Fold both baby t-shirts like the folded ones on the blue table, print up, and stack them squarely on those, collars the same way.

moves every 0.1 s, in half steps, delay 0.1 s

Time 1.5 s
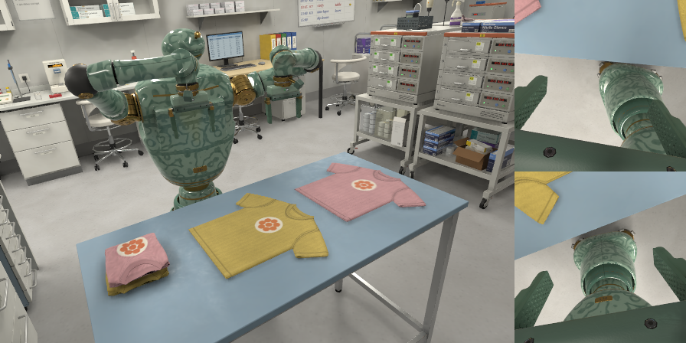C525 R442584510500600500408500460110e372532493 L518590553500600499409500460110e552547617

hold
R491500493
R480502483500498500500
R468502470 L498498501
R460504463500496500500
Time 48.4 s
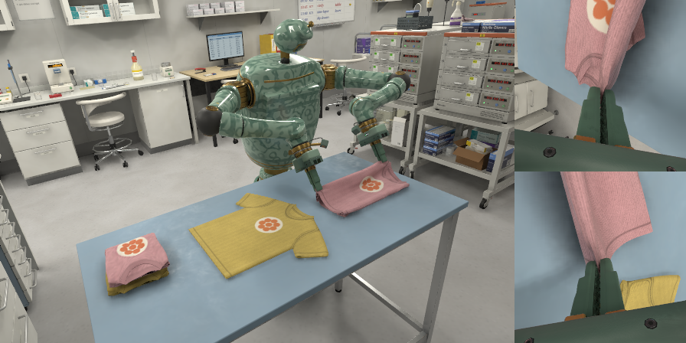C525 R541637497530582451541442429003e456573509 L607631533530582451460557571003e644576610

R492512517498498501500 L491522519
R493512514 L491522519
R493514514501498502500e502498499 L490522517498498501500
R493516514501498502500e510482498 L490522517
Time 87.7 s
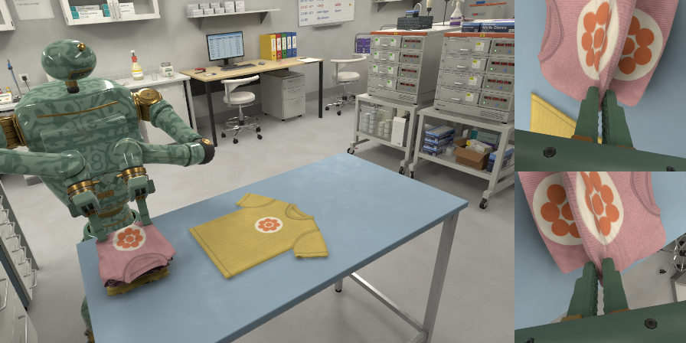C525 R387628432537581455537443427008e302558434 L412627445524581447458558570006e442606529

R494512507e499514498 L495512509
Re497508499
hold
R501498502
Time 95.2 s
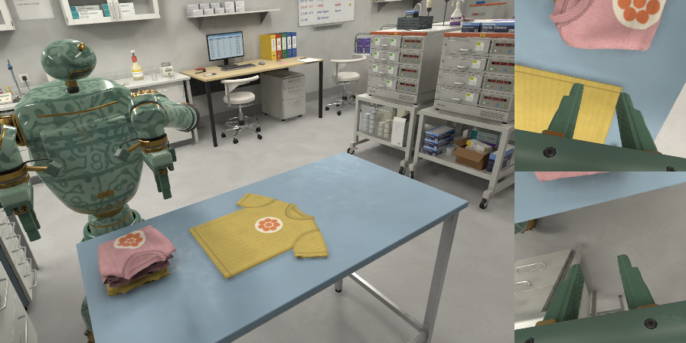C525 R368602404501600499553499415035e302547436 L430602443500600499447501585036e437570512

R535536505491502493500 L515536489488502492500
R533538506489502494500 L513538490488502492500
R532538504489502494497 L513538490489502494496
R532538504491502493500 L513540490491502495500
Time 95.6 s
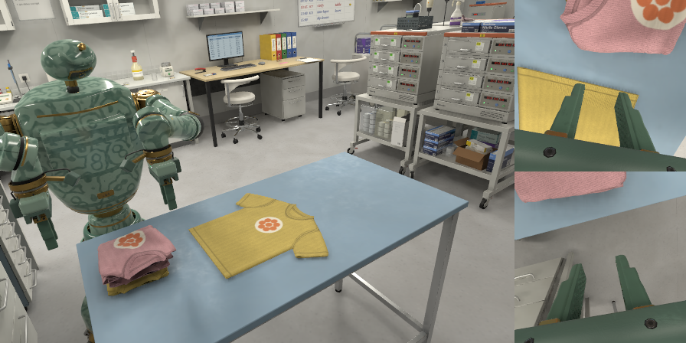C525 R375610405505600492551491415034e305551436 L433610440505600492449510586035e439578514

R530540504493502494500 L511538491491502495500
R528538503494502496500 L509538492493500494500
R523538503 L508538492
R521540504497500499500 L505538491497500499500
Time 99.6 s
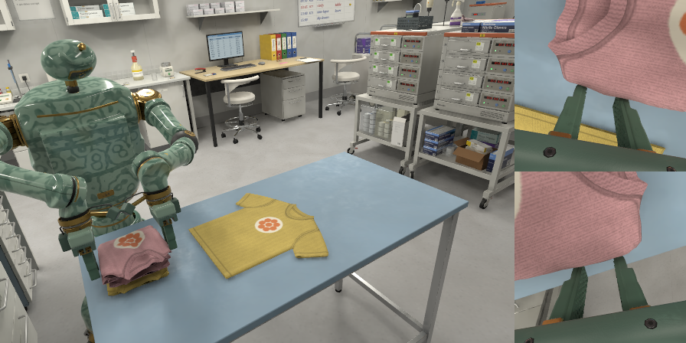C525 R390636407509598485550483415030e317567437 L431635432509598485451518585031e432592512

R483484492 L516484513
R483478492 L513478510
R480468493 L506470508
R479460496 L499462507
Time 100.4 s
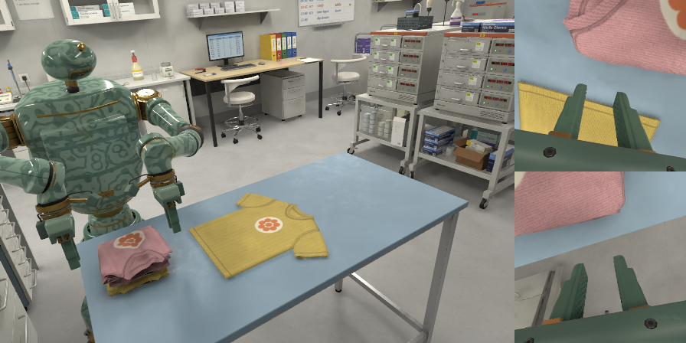C525 R382623405509598485549483415030e308559435 L434623436509598485451518585031e437587515

R475446502503500501500 L490448513505500502500
R475448502506500504503 L490448513506498504503
R475448502509498505500 L488450514507498506500
R476450504509498507500 L488450512509498507500
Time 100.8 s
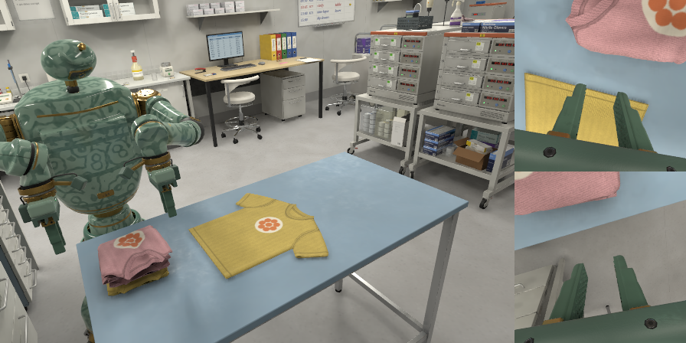C525 R377612405508599487550485415033e303553435 L433612438508599487450515585034e438581514

R476452504510498509500 L486452513511498506500
R477456503512496508505 L486454513511498506504
R480456504512496508500 L486458513512498508500
R480462504511498506500 L487460510512496508500
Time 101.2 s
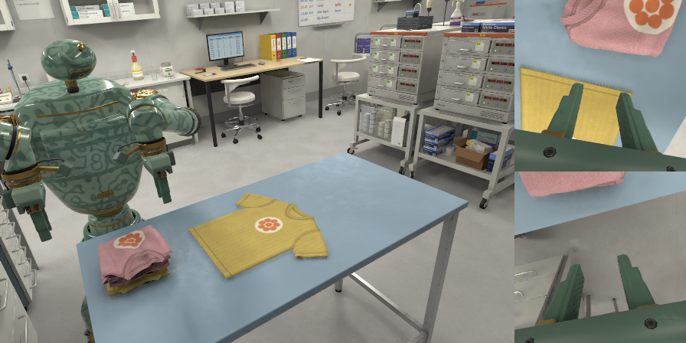C525 R372602405503600495552494415038e303547436 L430602441504600495449507585038e437572512

R486476504 L492474506
L497490503
R501498502501500502500
hold
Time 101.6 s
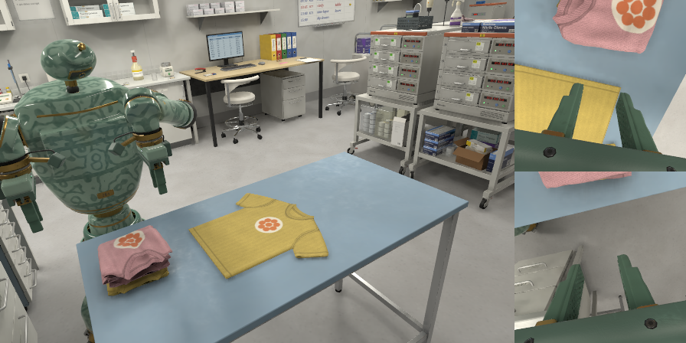C525 R369597405501600500553499415038e303545437 L428597442500600500447500585038e435566511

hold
hold
B501503500
B503508500
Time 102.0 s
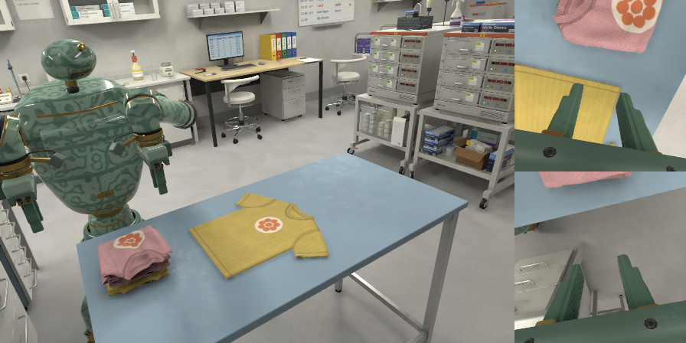C525 R369597406500600500553500415038e304545438 L428597442500600500447500585038e435566511

B505514500
B507519500
B510525499
B512530499
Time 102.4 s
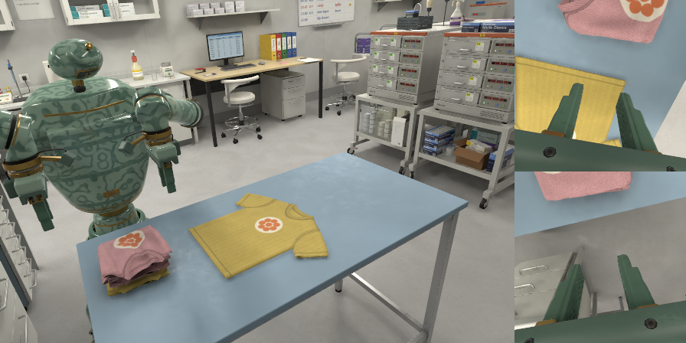C525 R376597407500600500553500415038e309545439 L435597444500600500447500585038e440566512

B513535499
B514539500
B516542500
B518545499
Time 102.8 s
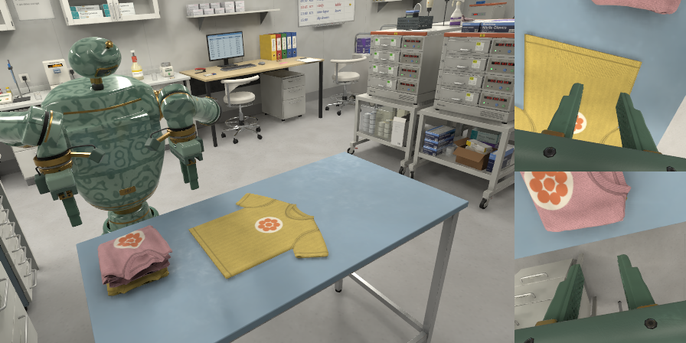C525 R391597410500600500553500415038e324545442 L450597447500600500447500585038e455566515

B519548499
B519550499
B519552499
B519552499
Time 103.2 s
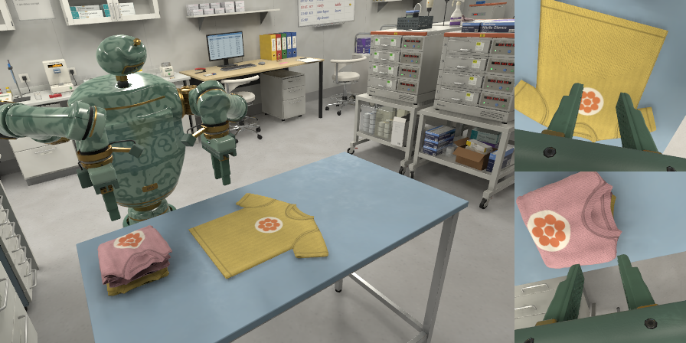C525 R412597414500600500552500415038e344545446 L471597450500600500447500585038e475566518

B519552500
B520551500
B519550499
B518547499
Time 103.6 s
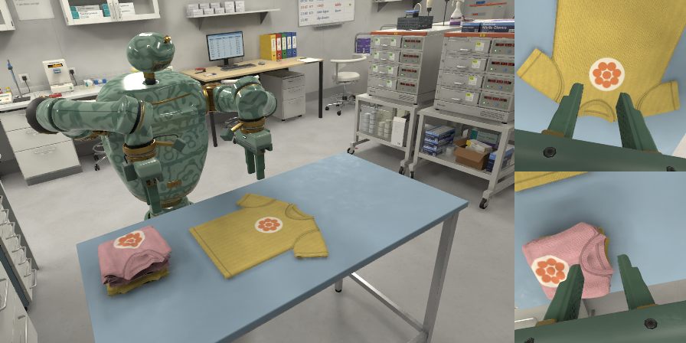C525 R435597418500600500552500415038e367545450 L494597455500600500447500585038e498566523

B517544499
B516541499
B514538499
B512533500
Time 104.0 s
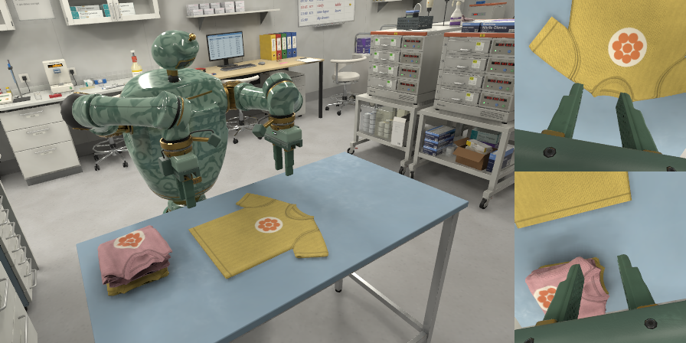C525 R451597421500600500552500415038e386545454 L510597457500600500448500585038e518566526

B510528500
B509523500
B507517500
B505511500
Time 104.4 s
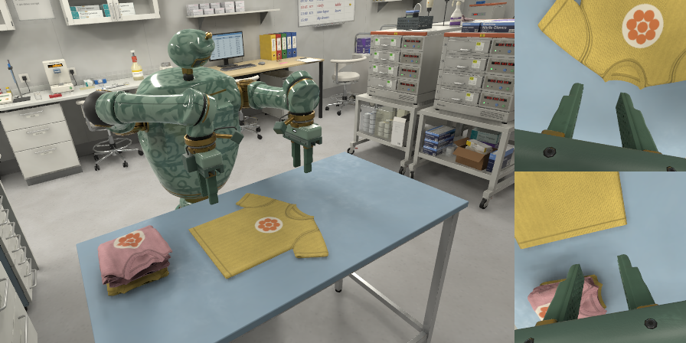C525 R465597424500600500552500415038e399545457 L524597460500600500448500585038e530566529

B502506500
hold
hold
R498498501
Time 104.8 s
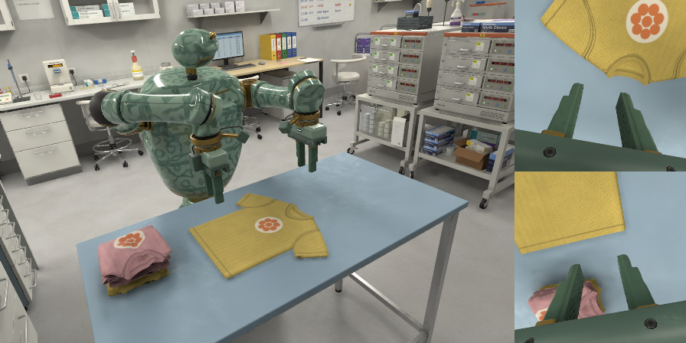C525 R467597425500600500552500415038e402545457 L526597461500600500448500585038e534566529

hold
hold
R498512501 L500512504
R496528502 L501526506
R496542502 L502540506
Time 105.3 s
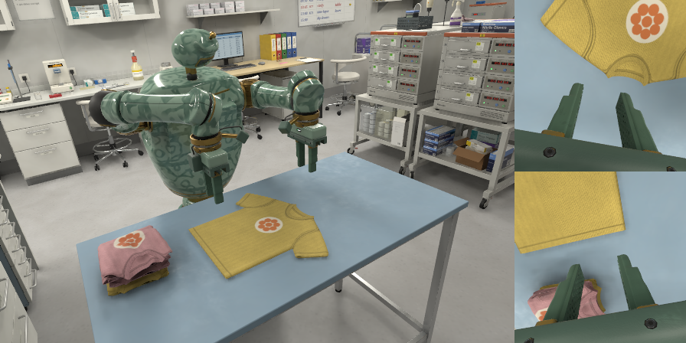C525 R467597424500600500552500415038e402545457 L526598461500600500448500585038e534567529

R496548500 L502548506
R496556500 L503554507
R496560500 L504558509
R496564500 L505562511
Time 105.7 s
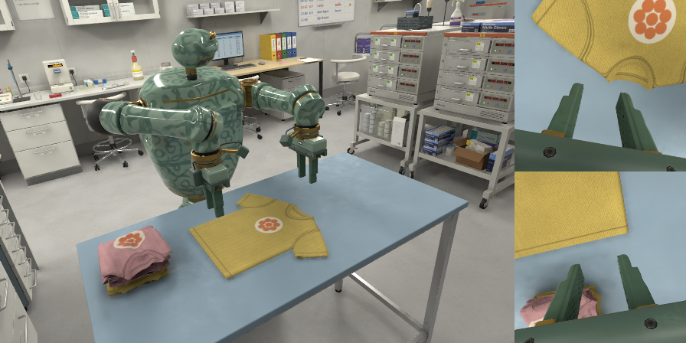C525 R466608424500600500552500415038e400550455 L527608462500600500448500585038e536574531

R494566501 L503564512
R494564501 L504562509
R494562501 L504560509
R494558501 L504556509
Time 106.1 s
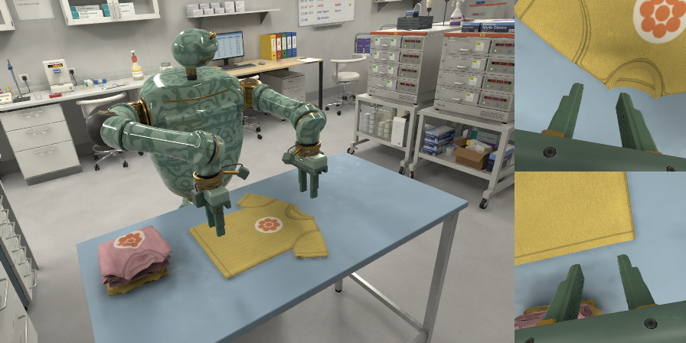C525 R465621424500600500552500415038e399558453 L528621464500600500448500585038e538583534

R494552501500498500497 L501550508
R496544500 L501542508
R497534499 L502534506
R498518501 L502520504
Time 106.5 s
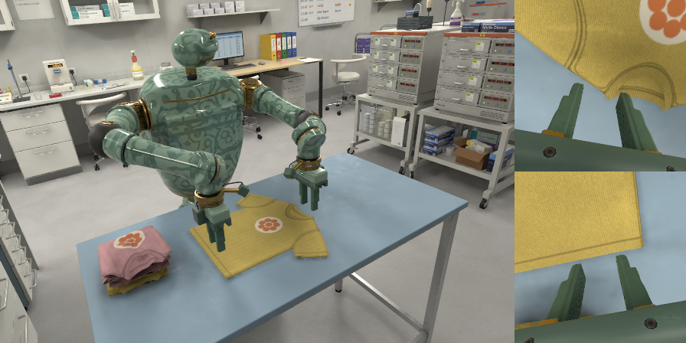C525 R464633424500600500553500415035e398564452 L529632465500600500448500585038e539590536

hold
hold
hold
hold
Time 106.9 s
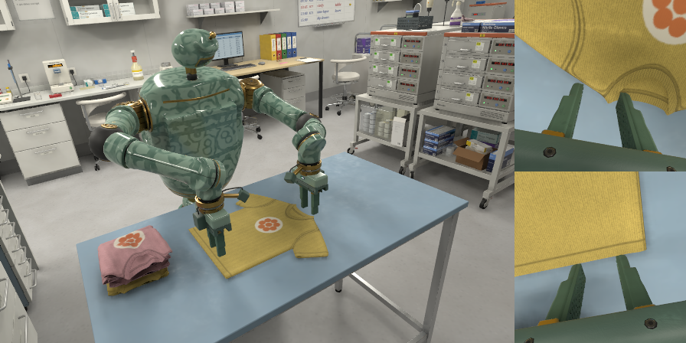C525 R464635424500600500553500415035e398565452 L529634465500600500448500585038e539592537

hold
R500506500 L498506501
R500516500 L498514501
R501526502 L500522500
R501528502 L500526500
R501530502498502501500 L500528500
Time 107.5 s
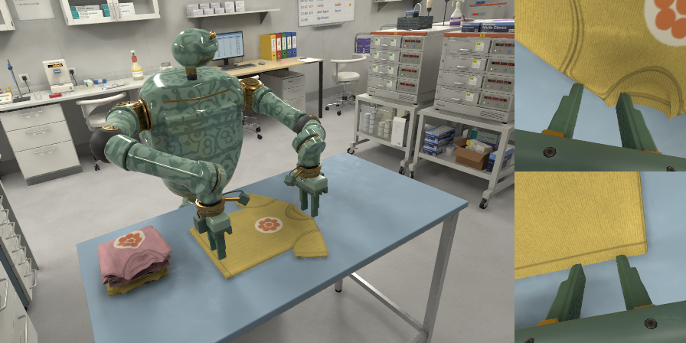C525 R464638424500600500553500415035e399567452 L529637465500600500448500585038e538594537

R500528500 L498528501e490522502
R500524500 L500522500
R498520501 L500520500
hold
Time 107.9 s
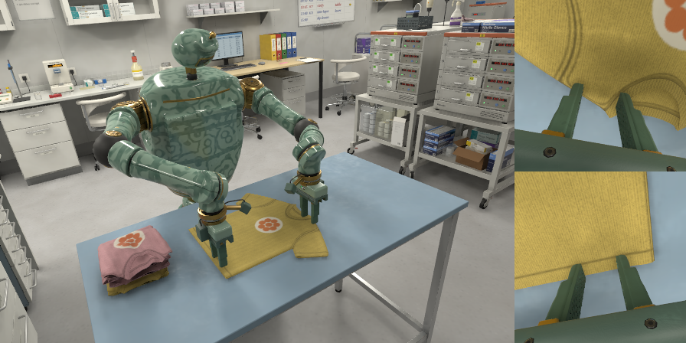C525 R464644424500600500552500415035e400570452 L529643465500600500448500585038e536597537

R499504503
L498498501
hold
R500498500
R500500500 L498502501
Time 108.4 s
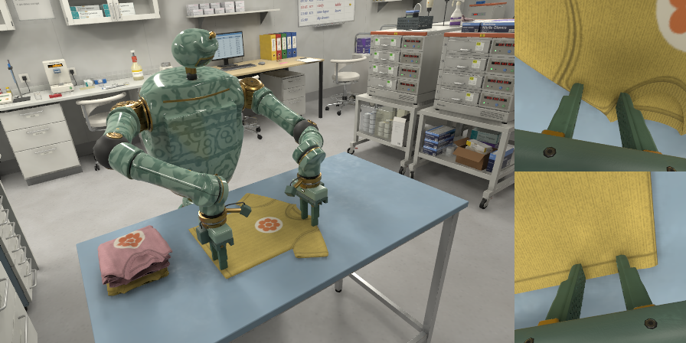C525 R464646424500600500552500415035e400571452 L529645465500600500448500585038e536598537

R500502500 L499504503
R499506503 L501506502
R498506501 L501506502
R498506501 L498504501500500500497
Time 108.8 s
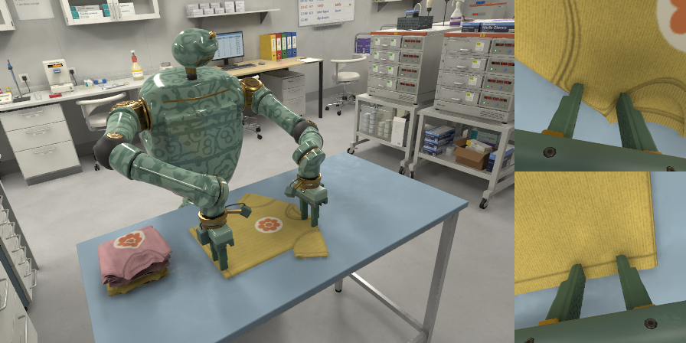C525 R464647424500600500552500415035e400572452 L529646465500600500448500585038e536599538

L498504501500500500508
L500506500
hold
R500506500
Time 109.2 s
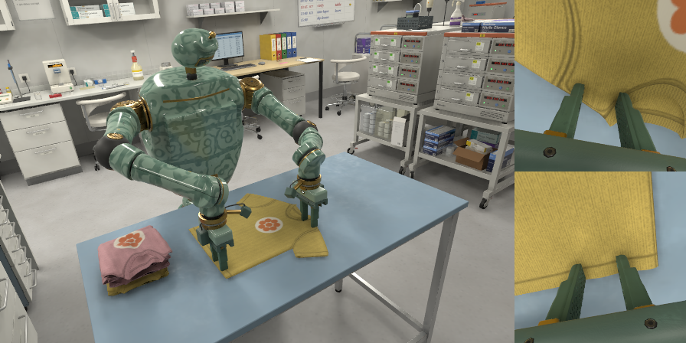C525 R464647424500600499552500415035e400572452 L529646465500600500448500585036e536599538

R500506500500500500495 L500506500500498500495
R499504503 L499506503
R497504503500500500490 L499504503500500500494
R497506503 L498504505
R495506504500500500495 L498506505500500500495
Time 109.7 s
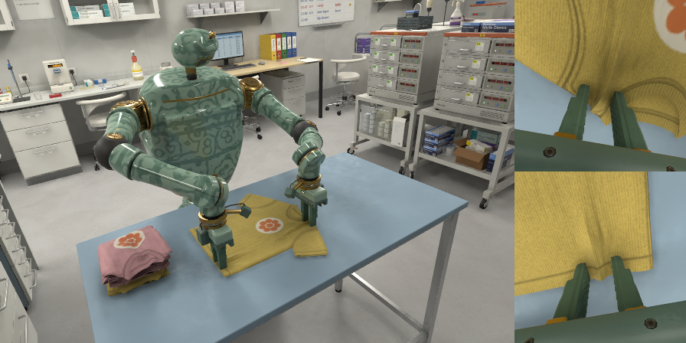C525 R464647424500600499552500415025e400572452 L528646465500600500447500585025e536599538

R496504506 L498506505
R496504506502500499495 L498504505500500500495
L496506506
R497506503500500500495 L498506505500500500496
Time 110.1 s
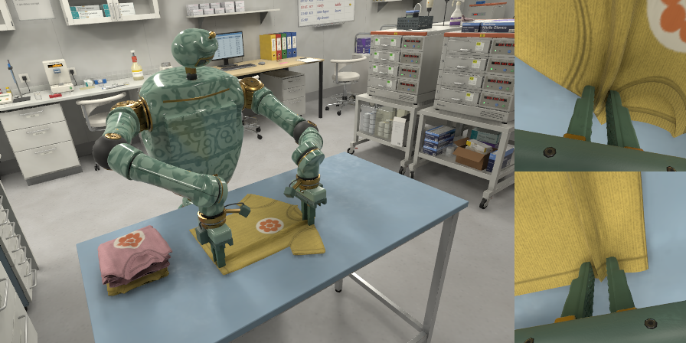C525 R463647425500600500552500415015e399572452 L528646466500600500448500585015e536599538

R496506506 L498504505
R496504506500500500497 L498506505500500500497
R495504504 L499506507
R495506504500500500495 L499504507500500500495
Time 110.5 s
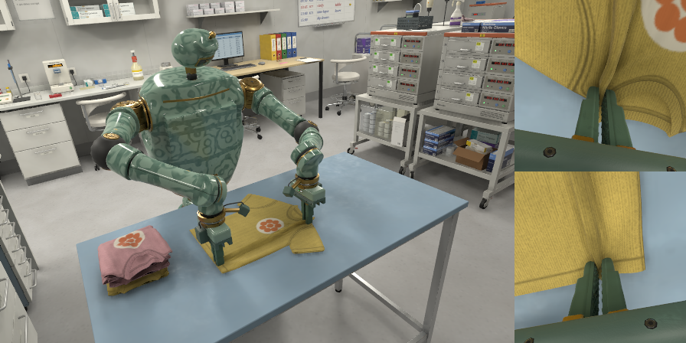C525 R463647426500600499552499415006e398572452 L527646467500600499448500585005e537600539

R495506504 L496506506
R495506504 L496506506
hold
hold
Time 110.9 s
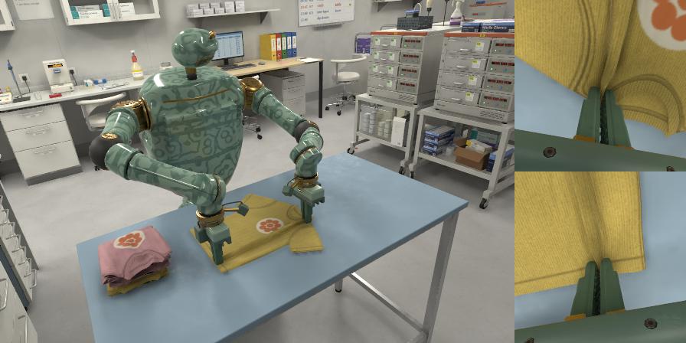C525 R462647427501600499552499415003e397572452 L527646468500600499448501585004e538600540

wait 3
R497500503503498503500 L499498503504500500500
R497496503506498504500 L498490505
R498490505506496504500 L495482509505498502500
R495486509506496504500 L491474515
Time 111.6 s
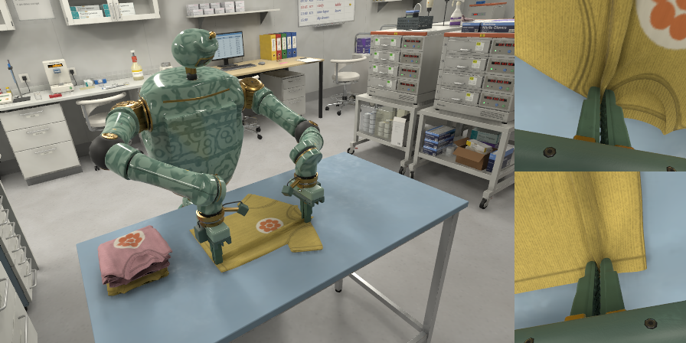C525 R462647427499600501553501415003e397571452 L527645468500600501447499585004e538599540

R490482513506496504500 L485470522503496503500
R487482516506496504500 L480470530505494502500
R486480519506494504500 L477468532505494502500
R485478520506494504500 L477466532505494502500
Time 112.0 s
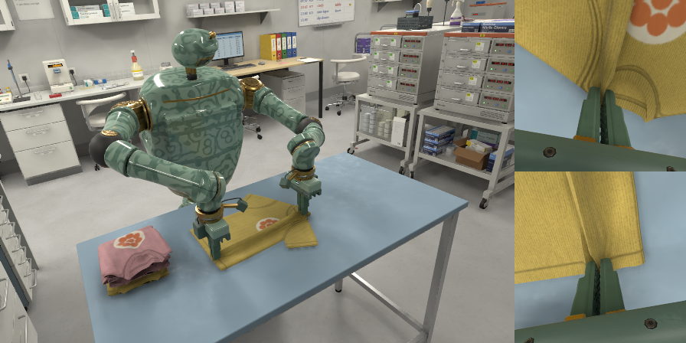C525 R461644429496600505555506417003e397569452 L524640472498600503445496583004e541596541

R486478519508494503500 L476464530506494504500
R486478517509494505500 L477460527506494504500
R486478517509494505500 L477460527506496504500
R485476515509494505500 L477460527505496502500
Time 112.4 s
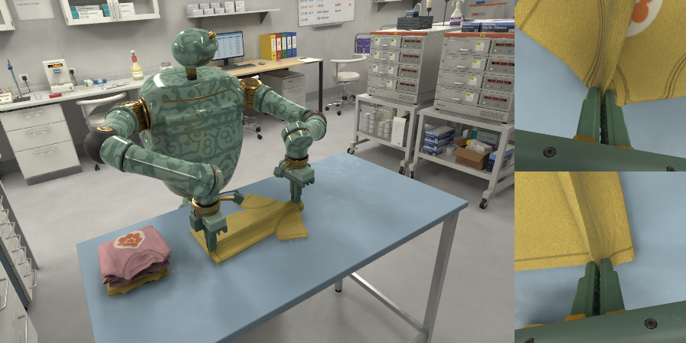C525 R458639433493599510558512420003e395566451 L519632478496600506442493581004e544591543

R485474515509494505500 L474460526506494504500
R485476515509494505500 L472458525506494504500
R485476515509494505500 L472458525506494504500
R485476515509494505500 L474460526505494502500
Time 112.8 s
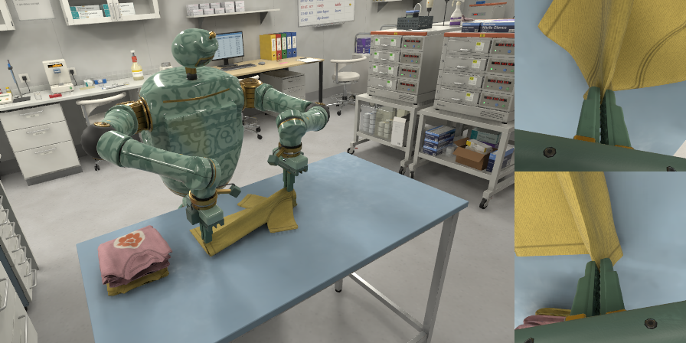C525 R455635436490598516561519423003e394563451 L514624483494599510439489578004e547583544

R485476515509496505500 L473460524505494502500
R484476513508496503500 L473460523506494504500e501470497
R484478513508494503500 L472462521506496504500e500472496
R484480513508494503500 L474466520505496502500e498472494
